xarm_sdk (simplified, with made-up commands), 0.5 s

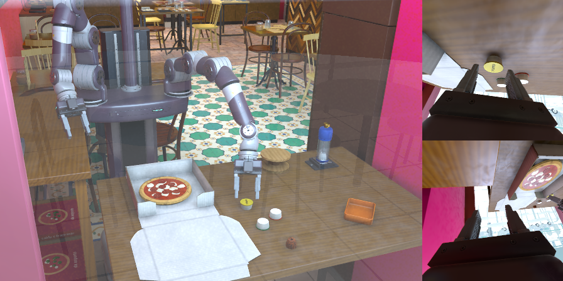R 362 -266 1025, 65 14 -74, -21 98 1, 55. L 670 254 843, 49 -22 -85, 40 92 -1, 60. Base. Camera 1843 -316 1610, -86 32 -40, 34 94 1
right.set_servo_cartesian([362.3, -265.6, 1025.5, 179.6, 41.9, -168.1])
right.set_gripper_position(497)
left.set_servo_cartesian([670.4, 253.9, 843.3, -179.6, 32.3, 156.7])
left.set_gripper_position(545)
base.move(0.0, 0.0, 0.0)

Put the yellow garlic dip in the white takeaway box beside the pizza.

left.set_servo_cartesian([677.3, 251.2, 822.3, -179.8, 32.5, 156.6])
